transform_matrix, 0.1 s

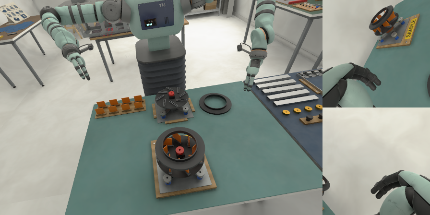R 517 -327 333, 55 30 -78, 78 17 61, 41, tips 13 12 104, 20 66 105, 6 67 105. L 530 330 174, 0 0 -100, -87 50 0, 46, tips 13 -10 104, 20 -68 105, 6 -69 105. Base. Camera 1099 -88 644, -74 3 -67, 13 99 -10
right matrix: -0.311 0.777 0.548 0.517 0.940 0.169 0.295 -0.327 0.137 0.607 -0.783 0.333; gripper: 0.041; thumb: 0.013 0.012 0.104; index: 0.020 0.066 0.105; middle: 0.006 0.067 0.105
left matrix: -0.500 -0.866 -0.001 0.530 -0.866 0.500 0.002 0.330 -0.002 0.002 -1.000 0.174; gripper: 0.046; thumb: 0.013 -0.010 0.104; index: 0.020 -0.068 0.105; middle: 0.006 -0.069 0.105
base: 0.000 0.000 0.000

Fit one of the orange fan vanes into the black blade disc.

right matrix: -0.180 0.891 0.417 0.494 0.978 0.118 0.171 -0.353 0.103 0.438 -0.893 0.297; index: 0.020 0.067 0.105; middle: 0.006 0.066 0.105
left matrix: -0.500 -0.866 -0.001 0.530 -0.866 0.500 0.003 0.330 -0.002 0.002 -1.000 0.174; thumb: 0.014 -0.010 0.104; index: 0.020 -0.069 0.105; middle: 0.005 -0.069 0.105
